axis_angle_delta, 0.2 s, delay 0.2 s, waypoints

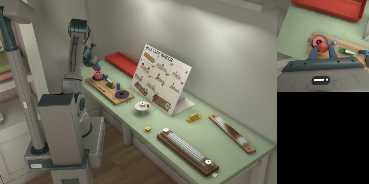R 684 -40 114, 44 -29 -85, -54 -84 1, 35. Base. Camera -1304 -386 1141, 85 4 -53, 0 -100 -6

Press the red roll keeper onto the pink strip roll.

position: 2.1 0.0 -0.3; rotation: 0.28 0.11 -0.95 0.6; gripper: 2.5
base: 0.0 0.0 0.0
